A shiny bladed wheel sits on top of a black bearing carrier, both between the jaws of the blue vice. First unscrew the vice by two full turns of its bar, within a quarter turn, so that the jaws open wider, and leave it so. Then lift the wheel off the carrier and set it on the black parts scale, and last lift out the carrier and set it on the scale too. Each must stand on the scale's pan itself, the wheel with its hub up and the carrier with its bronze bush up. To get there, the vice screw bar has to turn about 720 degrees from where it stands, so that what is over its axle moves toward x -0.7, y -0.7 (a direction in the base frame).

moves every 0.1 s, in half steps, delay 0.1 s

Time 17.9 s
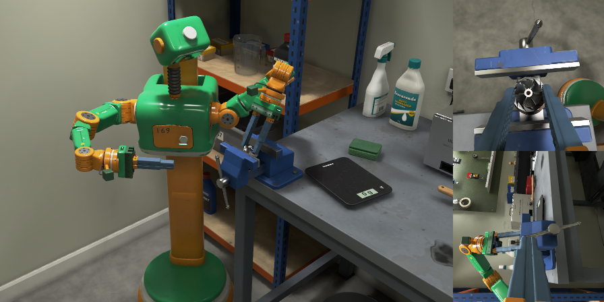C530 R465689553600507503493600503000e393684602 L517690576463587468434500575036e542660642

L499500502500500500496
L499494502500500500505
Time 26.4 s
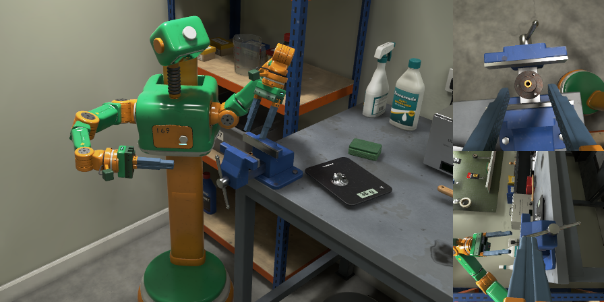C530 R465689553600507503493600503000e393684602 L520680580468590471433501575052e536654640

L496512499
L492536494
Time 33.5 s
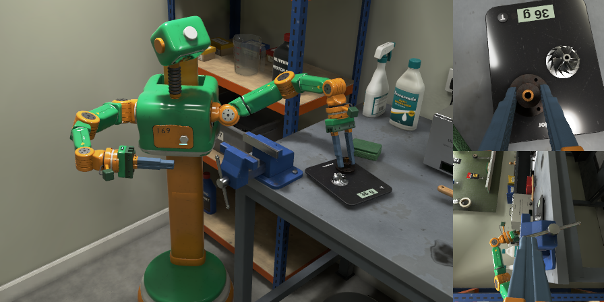C530 R466689553600507503493600503000e392684602 L592711588520590461411500455031e549670651

L496504505
L497504503
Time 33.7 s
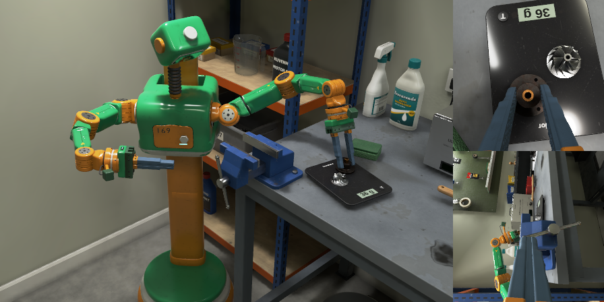C530 R465689553600507503493600503000e392684602 L592711589520590461411500454031e549670652

L497498503
hold
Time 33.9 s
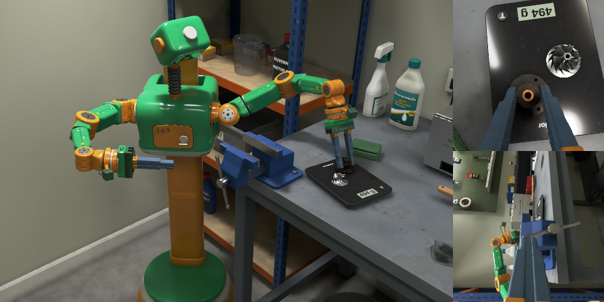C530 R465688553600507503493600503000e392684602 L591711589520590461411501455031e549670652

hold
hold
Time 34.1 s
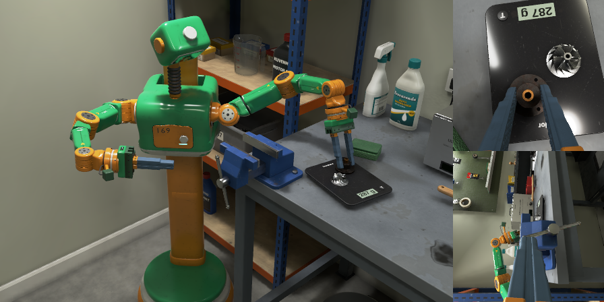C530 R466689553600507503493600503000e393684602 L592711589520590461411500454031e549670652

hold
hold
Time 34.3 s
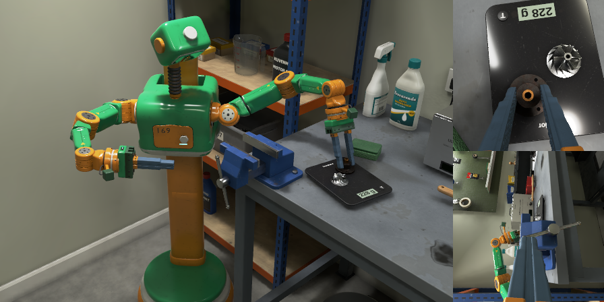C530 R466689553600507503493600503000e393684602 L592711589520590461411500454031e549670652

L499498502500500500516
hold
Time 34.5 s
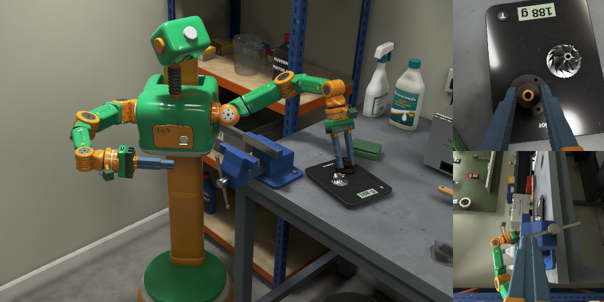C530 R466689553600507503493600503000e393684602 L592711589520590461411500454031e549670652

hold
L497500503
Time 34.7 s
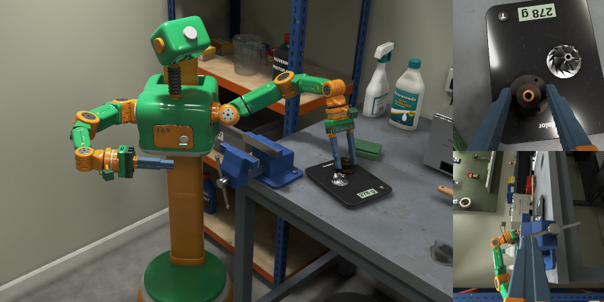C530 R465688553600507503493600503000e393684602 L592711589520590461411500454047e549670651

L495492506
L491472514
